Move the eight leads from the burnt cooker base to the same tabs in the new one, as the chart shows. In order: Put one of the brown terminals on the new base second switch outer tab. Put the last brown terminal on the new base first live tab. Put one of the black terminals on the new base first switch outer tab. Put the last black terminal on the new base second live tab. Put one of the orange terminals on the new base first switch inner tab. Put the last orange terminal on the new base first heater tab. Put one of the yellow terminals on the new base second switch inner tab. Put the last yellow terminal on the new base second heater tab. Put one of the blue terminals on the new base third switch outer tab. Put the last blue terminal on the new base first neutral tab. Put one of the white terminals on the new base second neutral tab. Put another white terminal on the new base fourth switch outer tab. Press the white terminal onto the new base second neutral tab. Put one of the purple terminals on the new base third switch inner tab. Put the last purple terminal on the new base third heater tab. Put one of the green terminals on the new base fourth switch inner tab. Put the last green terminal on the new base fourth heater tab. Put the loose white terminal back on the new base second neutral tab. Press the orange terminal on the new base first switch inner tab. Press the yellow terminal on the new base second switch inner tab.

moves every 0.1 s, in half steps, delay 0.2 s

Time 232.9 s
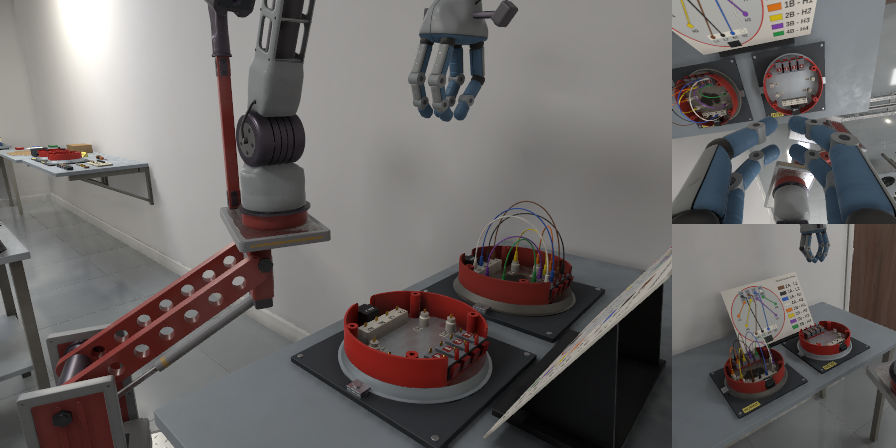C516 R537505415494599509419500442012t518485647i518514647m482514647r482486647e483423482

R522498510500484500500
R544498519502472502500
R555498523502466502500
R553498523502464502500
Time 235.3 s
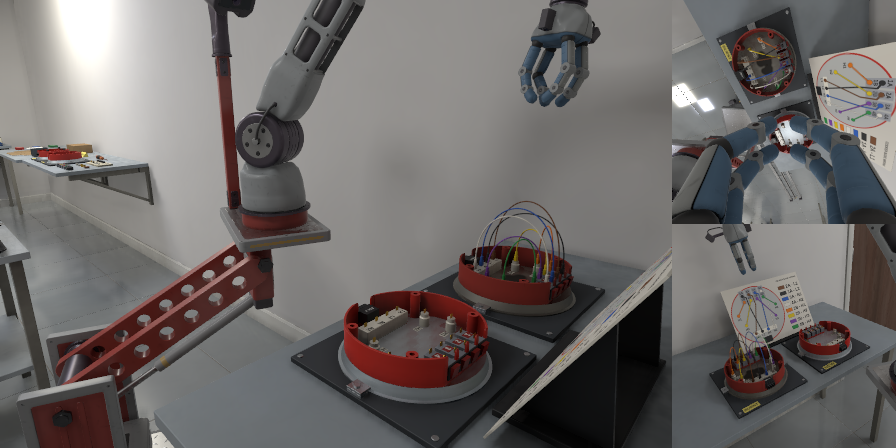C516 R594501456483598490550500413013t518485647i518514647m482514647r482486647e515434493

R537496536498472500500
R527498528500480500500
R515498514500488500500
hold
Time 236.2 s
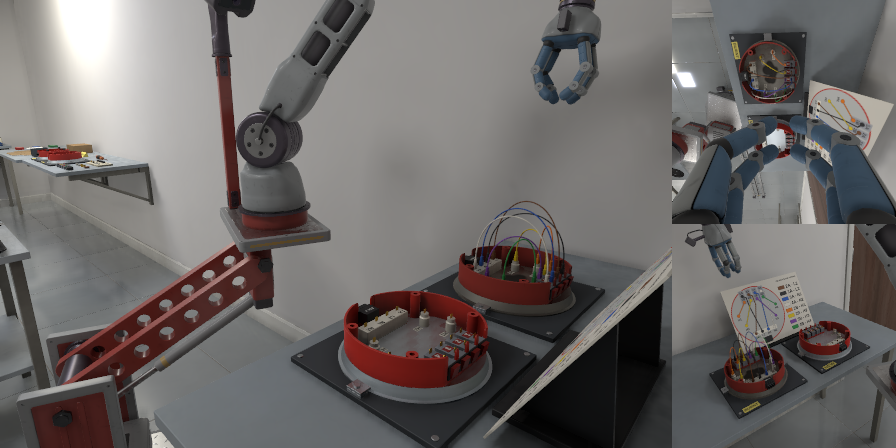C516 R603500465485598485569500427013t518485647i518514647m482514647r482486647e520436497

R504528501e505524505
R502538500e505530505
R500546500e503532506
R500554500e503532506
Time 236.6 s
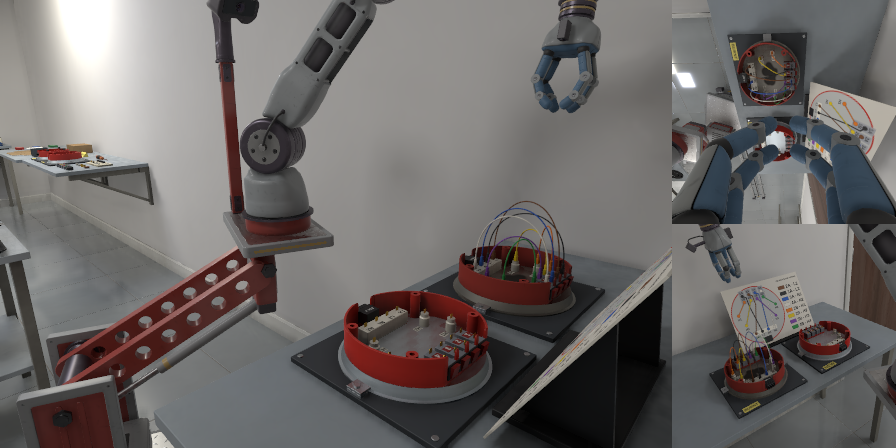C516 R603507465485598485569500427013t518485647i518514647m482514647r482486647e521441498

R500548500e503532506
R500540500e501532506
R500540500e501532506
R500538500e501532504
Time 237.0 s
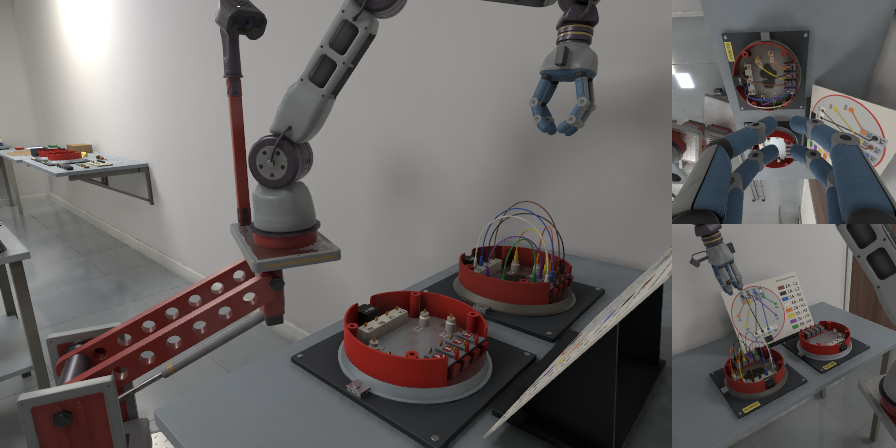C516 R604517465485598485569500427013t518485647i518514647m482514647r482486647e522448499

R498538500e501532504
R498540500e501534504
R500540500e501536504
R500540500e501536504
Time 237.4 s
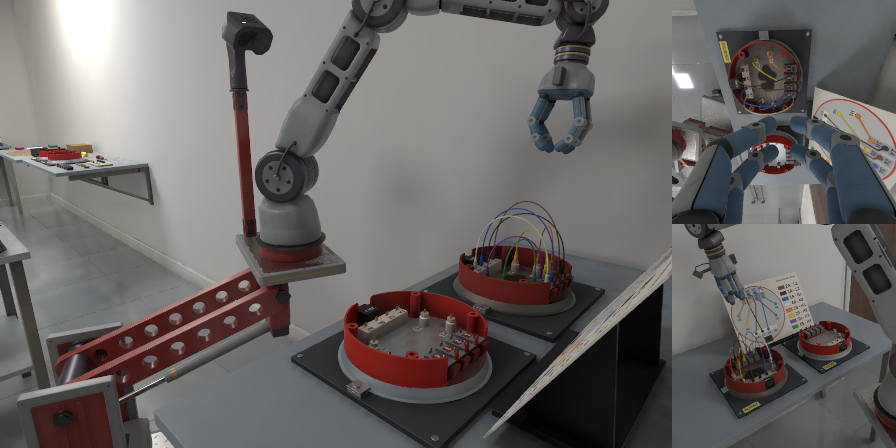C516 R603526465485598485569500427013t518485647i518514647m482514647r482486647e522455500

R498542498e501536504
R498542498e500536502
R498538500e500536502
R498540500e500536502
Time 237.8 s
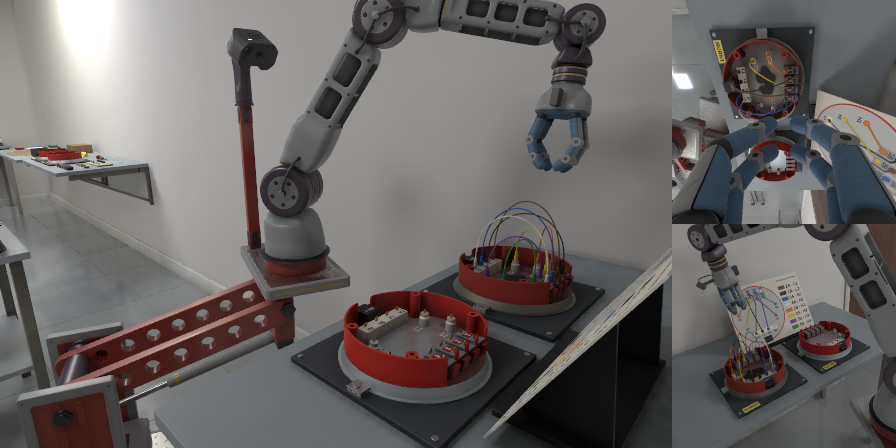C516 R603535465485598485569500427013t518485647i518514647m482514647r482486647e522463501

R500538500e500536502
R500530500e500536502
R498518500e498528502
hold
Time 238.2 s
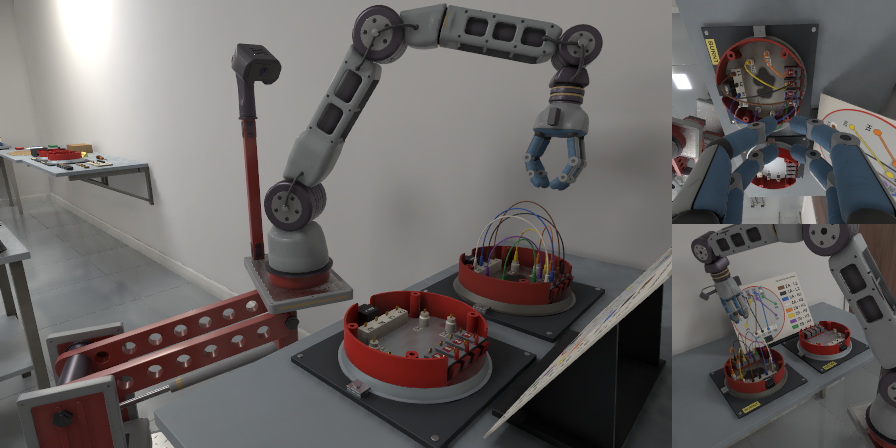C516 R603543465485598485569500427013t518485647i518514647m482514647r482486647e522471502

hold
hold
hold
hold
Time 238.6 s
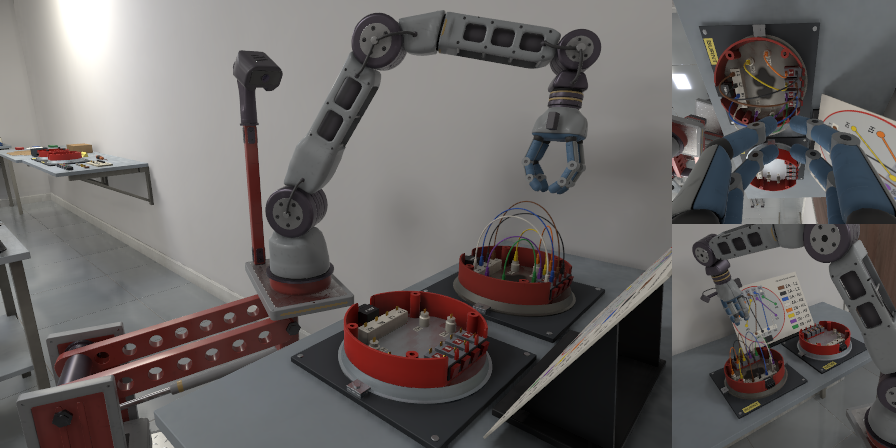C516 R603544465485598485569500427013t518485647i518514647m482514647r482486647e522472502

R517502491494494503500t500502500i500497500m500498500r500502500
R533506480489490508500t500505500i500495500m500495500r500505500
R542522474484484511500i500495500
R544534474478480514500t500505500i500495500m500495500r500505500
R535554482476480516500t500505500i500495500m500495500r500505500
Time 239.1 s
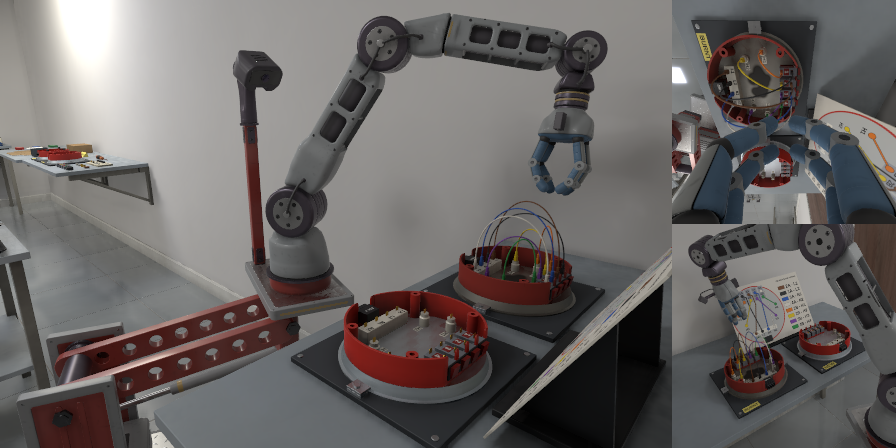C516 R607545462482596479572499431007t518488647i518511647m482512647r482488647e529476501

R521570492477480518500t500505500i500495500m500495500r500505500
R510578498477480518500t500503499i500495498m500495498r500504498
R505582503477480518500t500513493i500481490m500481490r500519490
R501578504480484516500t500517491i500475486m500476487r500524487
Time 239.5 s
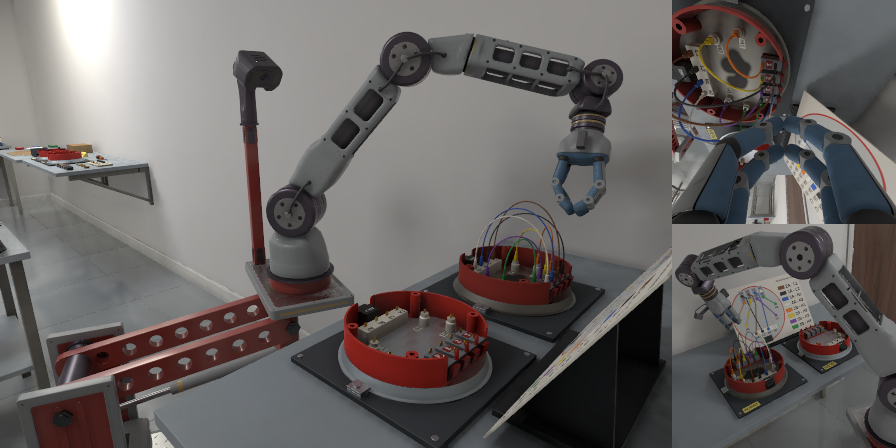C516 R613557458475588460582498443000t518493647i518507647m482507647r482493647e539483503

R498572502486488511500t500509496i500486494m500487494r500514494
R498558500491492508500t500503500i500495499m500496499r500505499
R500544502t500513494i500480490m500480490r500520490
R500524500t500525485i500465476m500466477r500534477
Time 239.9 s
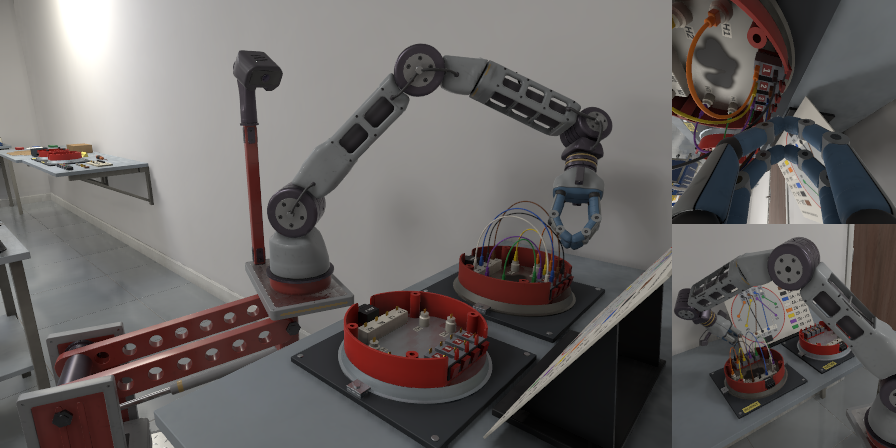C516 R613573458471579446588500453000t518495646i518505646m482505646r482495646e545488506

R500508500t500531478i500458466m500458467r500541467
Rt500530479
Ri500459467m500460468
hold
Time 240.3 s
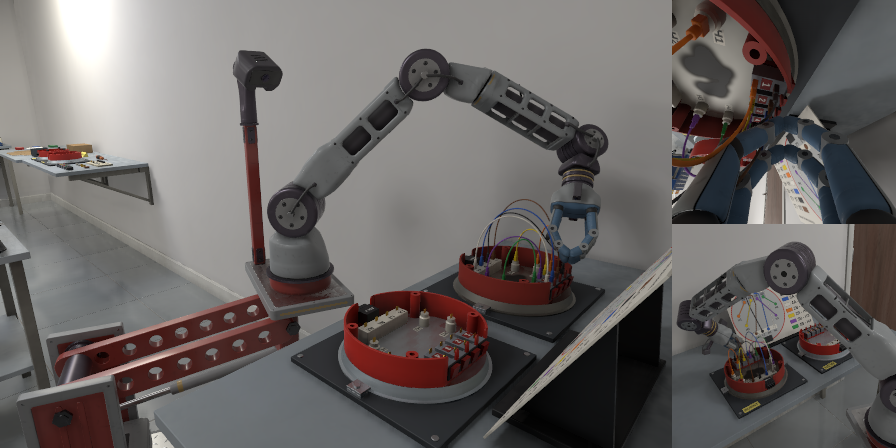C516 R614577458471579445589500454000t518496646i518505646m482504646r482495646e546489506

Rt500515491i500471481r500540468
Rt500493501i500508500
hold
hold
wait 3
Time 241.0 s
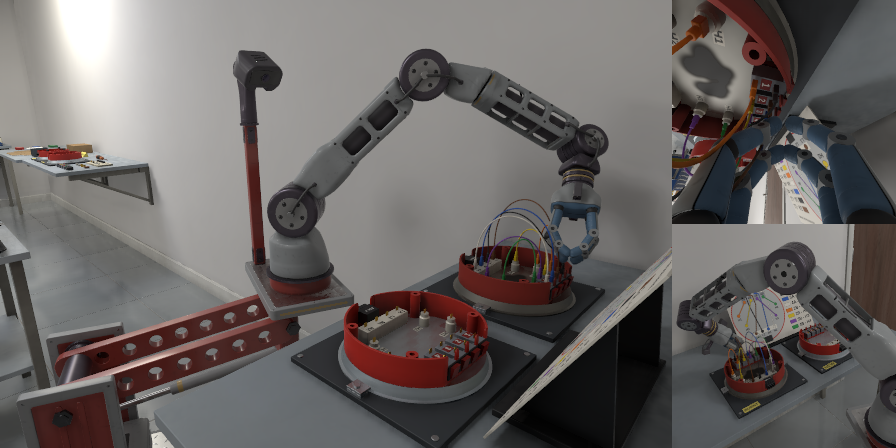C516 R614578458471579445589500454006t518490646i518512646m482504646r482495646e546489506

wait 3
R494506503500508500500
R491512506500518500500
R487516506498526498500
R487518506498530498500
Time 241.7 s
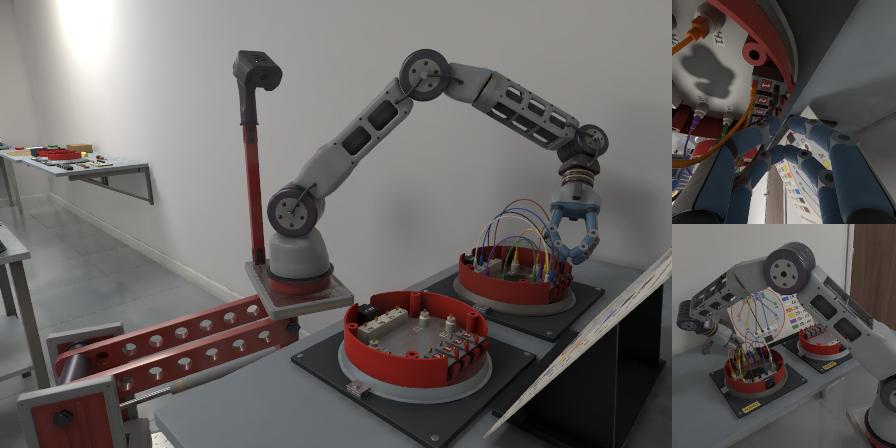C516 R613578459469579447587500450007t518490647i518513646m482504646r482495646e547490505

R488520502500532500500
R489518496500532500500
R489516494500530500500
R491514495500526500500
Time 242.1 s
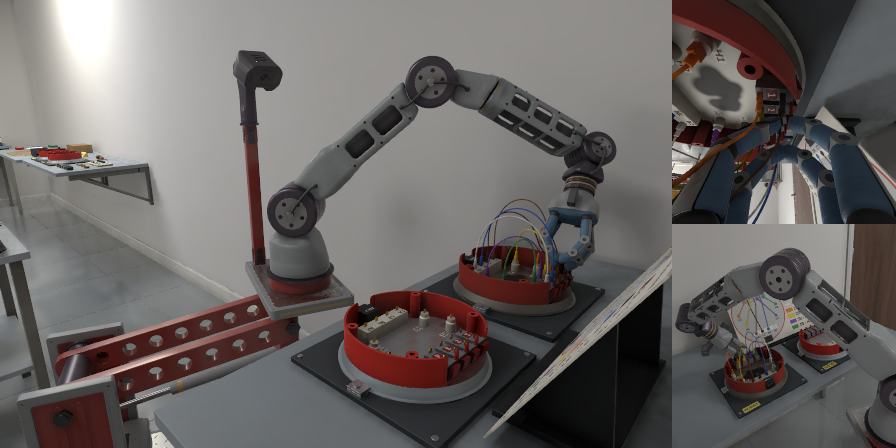C516 R610582460458579455573500432008t518489647i518513646m482504646r482495646e551495503

R495516495500518500500
R497516496
hold
hold
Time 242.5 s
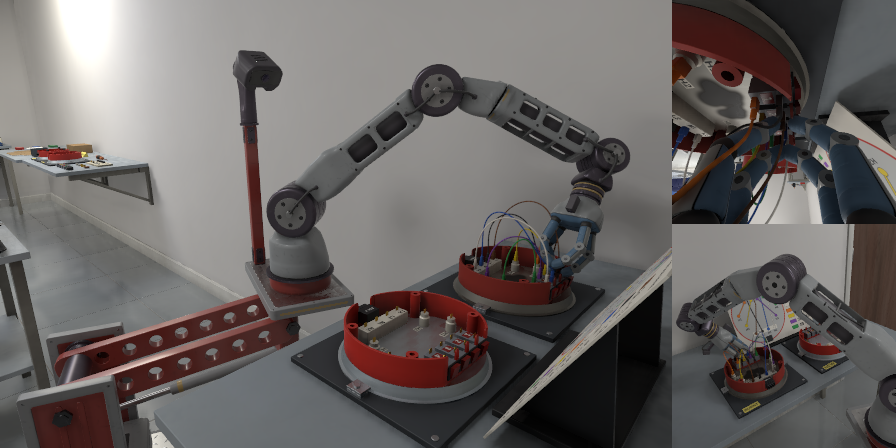C516 R608584459451579462561500421008t518489647i518513646m482505646r482495646e553498500

hold
R502508500i500501501
R502510500
R500510500
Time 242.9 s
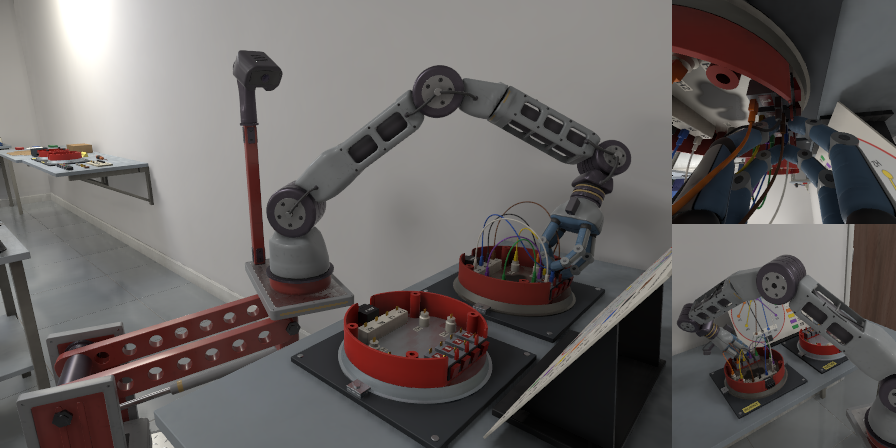C516 R608585459451579462561500420008t518489647i518513646m482505646r482495646e553498500

Rt500500499
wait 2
Rt501504500i500495500
Rt501507501i500491500
Rt501509501i500492501
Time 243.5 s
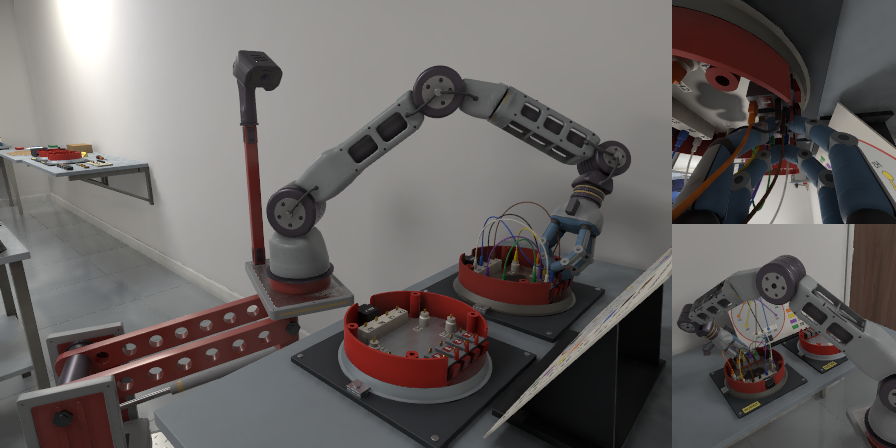C516 R608585459451579462561500420008t518489646i518513647m482504646r482495646e553498500

Rt501511500i500492499
R502510498498500500500i500491497
Rt500510496i500490495
Rt501509493i500492495
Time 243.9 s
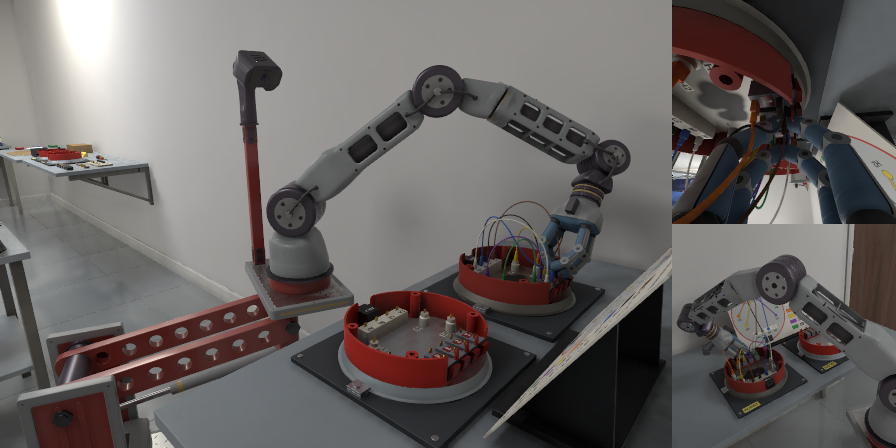C516 R608585459451579462561500421002t518492649i518510649m482505646r482496646e553498500

Rt501505494i500494496
Rt501502494i500494496
Rt501504493i500493496
Ri500493495
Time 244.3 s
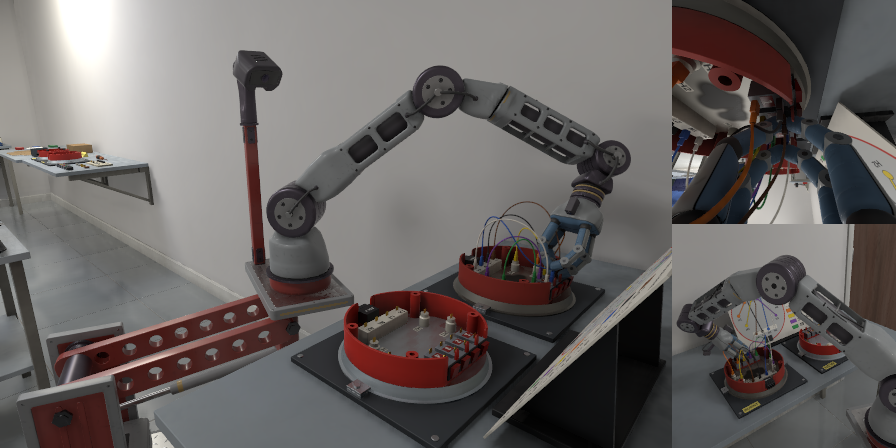C516 R608585459451579462561500420002t518491647i518509647m482504646r482495646e553498500

Rt500508496i500493496
Rt499494503i500501501m500478488r500522488
Ri500503501m500496501r500504501
hold
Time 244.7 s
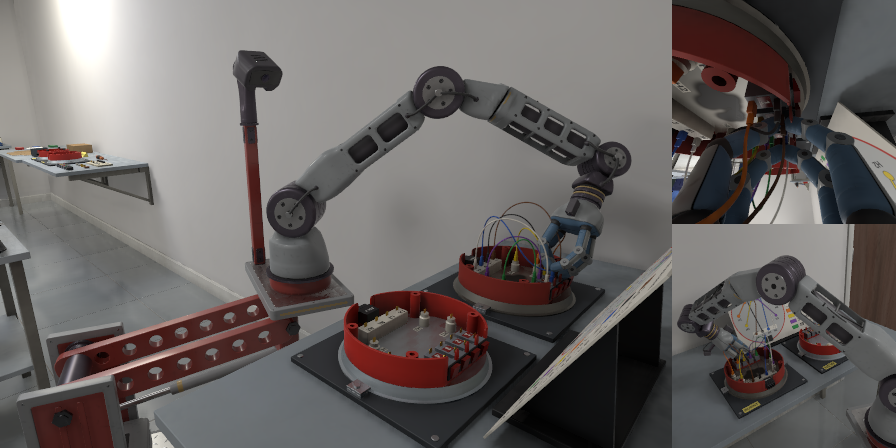C516 R608585459451578462560499420002t519490644i518508645m482504646r482495646e554498500

hold
Rt500507498i500487495m500485492r500514493
Rt500524487i500465478m500462472r500536474
Rt500536475i500452458m500449450r500549452
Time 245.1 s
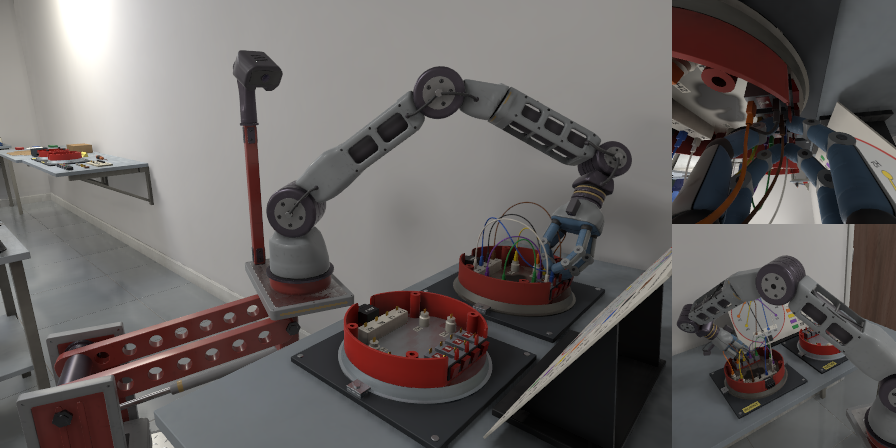C516 R608585459451578462560499420007t518487646i518510646m482507649r482495648e554498500

Rt501538471i500451452m500447443r500552445
hold
Rr500551446
hold
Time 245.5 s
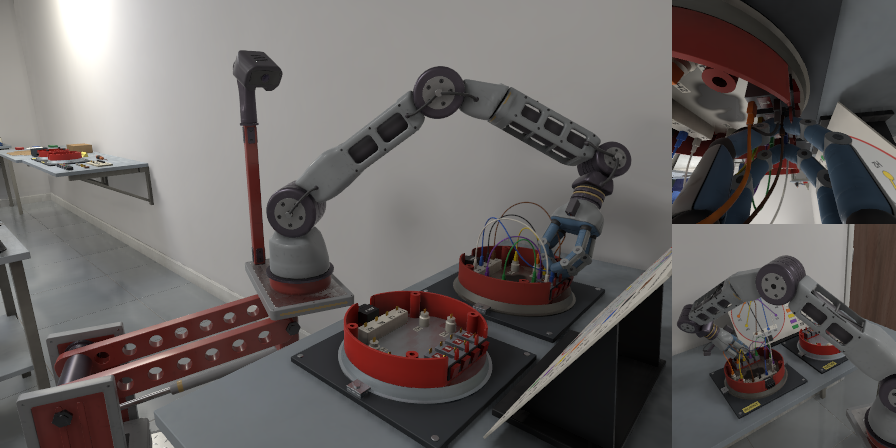C516 R608585459451578462560499420000t518491644i518506644m482505647r482496646e554498500

hold
Rm500471481r500527483
Rm500503500r500496501
hold
hold
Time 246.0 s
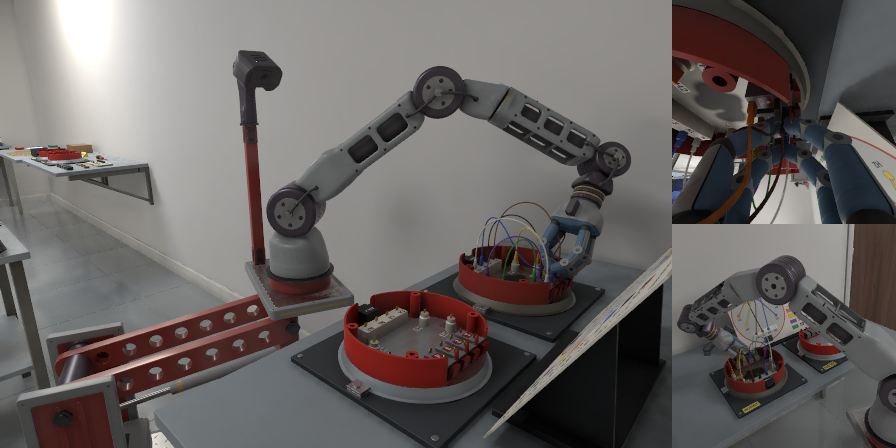C516 R608585459451578462560499420000t519491644i518506644m482505647r482496646e554498500

hold
hold
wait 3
R502502500500492500500
R502498500500486500500
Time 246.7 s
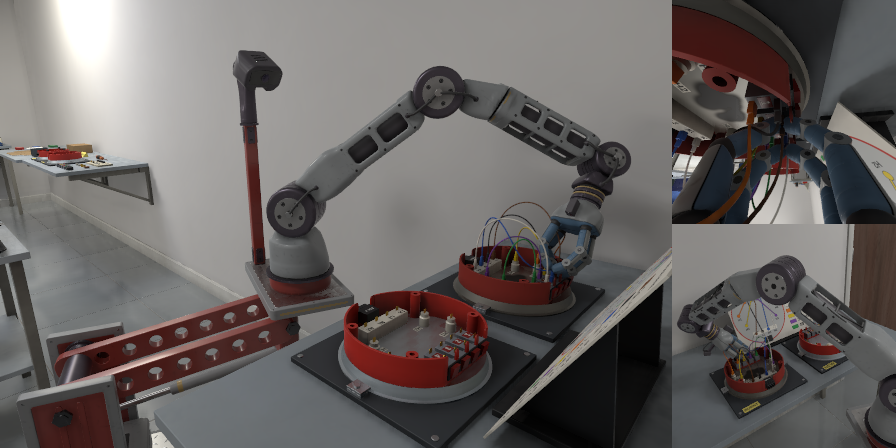C516 R608585459451578462561499420000t519491644i518506644m482509647r482494646e554498500

R502494502500490498500
R502492502
R502490502500498500500
R502486502
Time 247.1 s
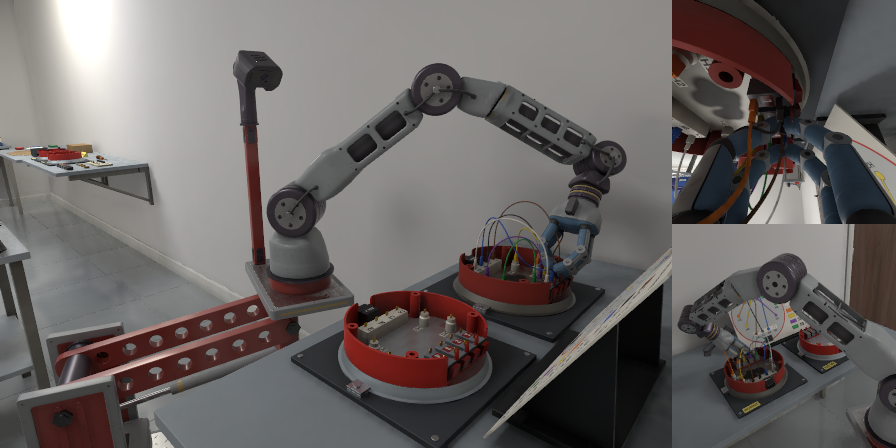C516 R608585458453578459565499424000t520491644i518506645m482509647r482493647e552497501

R502484502
R502484502
R502482502
R500486500
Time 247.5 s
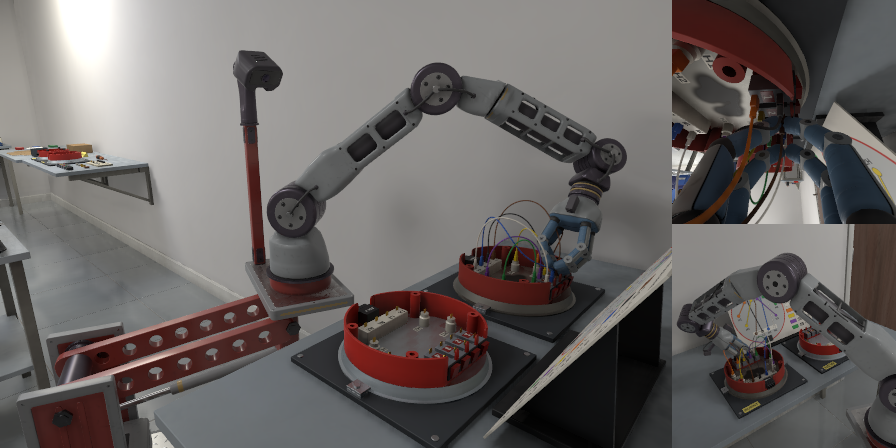C516 R608582459453578459566499425000t520491644i518506644m482508647r482493647e552496501

R498492498
hold
hold
hold
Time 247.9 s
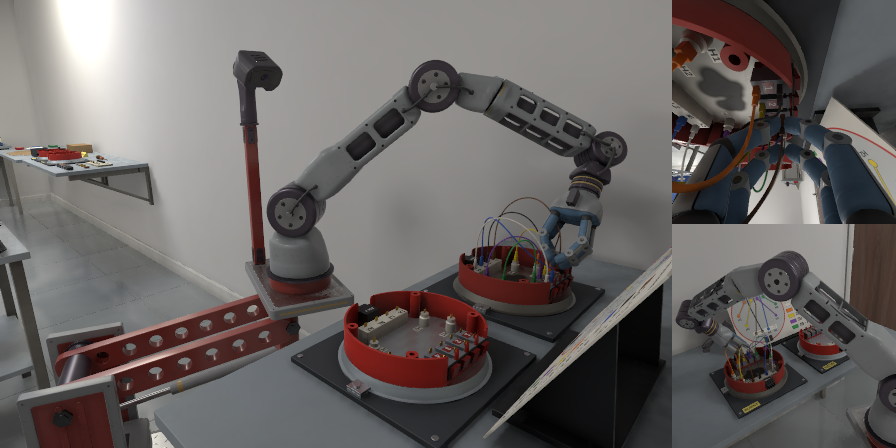C516 R608580458454578459566499425000t520491644i518506644m482508647r482493647e551495501

R500478500502500498500
R500452500505500493500
R498430498512500486500
R496424501517500481500
R492418503521500478500
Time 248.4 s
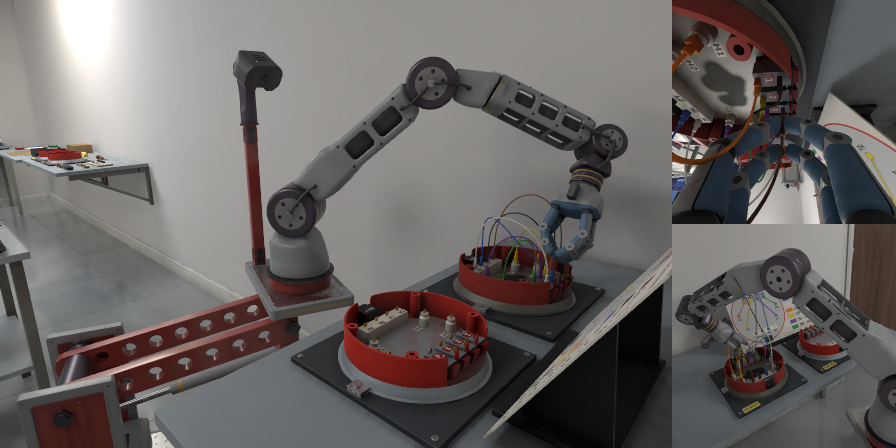C516 R608574459457581461566499425000t520491644i518506644m482508647r482493647e546490501

R489422508522500476500
R485430519524498474500
R479438530524498474500
R471452544524500474500
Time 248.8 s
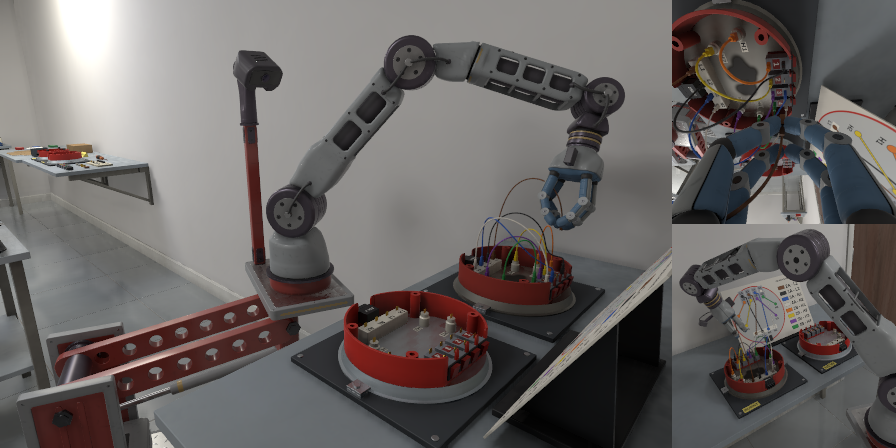C516 R607557460472593475566499425000t520491644i518506644m482508647r482492647e532479500

R465466555525500471500
R462480561525500471500
R460490564524500474500
R460500564524500474500
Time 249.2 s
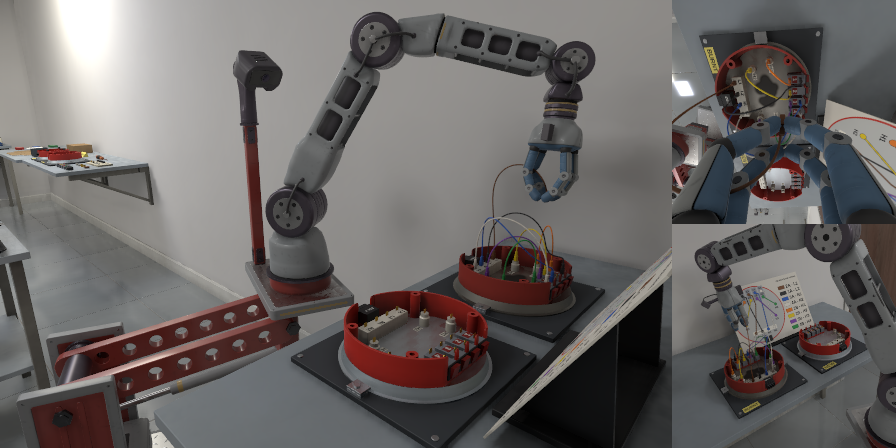C516 R601548471493599492567499425000t520491644i518506644m482508647r482492647e514468504

R460508562524500474500
R464520559524498474500
R467534554526498473500
R471550544526500473500
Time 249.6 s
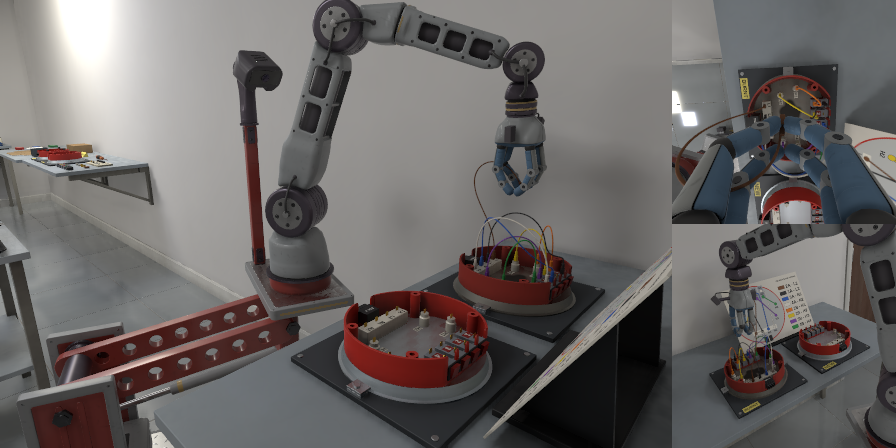C516 R593548485513599510567499425000t520491644i518506644m482508647r482492647e496462509

R477562532524500474500
R483572519524498474500
R489576508524498474500
R494576501520500476500
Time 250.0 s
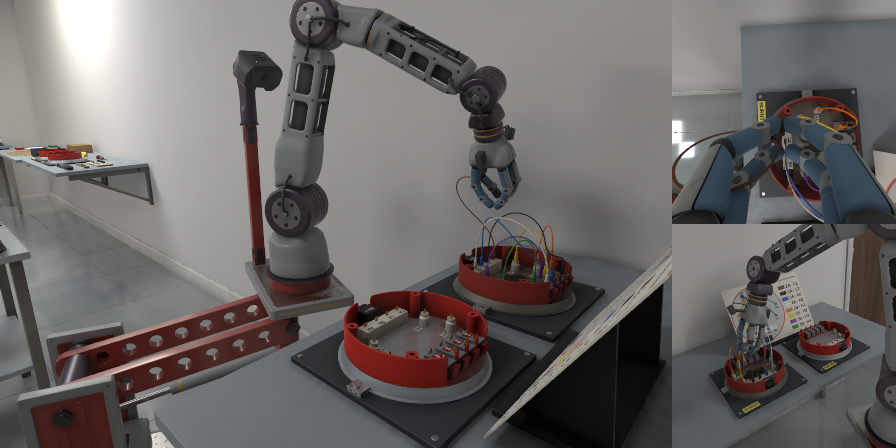C516 R587560495532591528567499426000t520491644i518506644m482508647r482492647e490460510

R498570498515500481500
R500558498508500490500
R500544500503500495500
R498524502502500498500
